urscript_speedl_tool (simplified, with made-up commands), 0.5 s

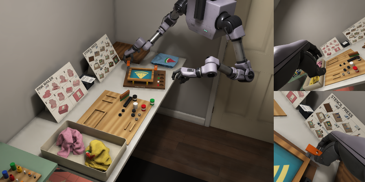R -62 1326 2267, 0 100 0, -100 0 4, 20, tips 15 30 124, 22 65 125, 5 66 125, -12 42 56, -28 40 51. L 272 1038 1557, -52 84 13, 82 54 -20, 40, tips 15 -19 124, 23 -74 126, 5 -74 125, -11 -40 66, -27 -38 59. Base. Camera 1450, 1 59 81, 100 -1 0

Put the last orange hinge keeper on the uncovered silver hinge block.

right: speedl(in_tool([-0.029, 0.001, 0.015, 0.00, 0.00, 0.08]), a=5)
right: rq_move(241)
right: set_thumb([-0.002, 0.000, 0.000])
right: set_index([0.000, 0.000, 0.000])
right: set_middle([0.000, 0.000, 0.000])
right: set_ring([0.000, 0.000, 0.000])
right: set_little([0.000, 0.000, 0.000])
left: speedl(in_tool([0.000, 0.000, 0.000, 0.00, 0.00, 0.00]), a=5)
left: rq_move(149)
left: set_thumb([0.000, 0.000, 0.000])
left: set_index([0.000, 0.000, 0.000])
left: set_middle([0.000, 0.000, 0.000])
left: set_ring([0.000, 0.000, 0.000])
left: set_little([0.000, 0.000, 0.000])
set_base([0.000, 0.000, 0.000])
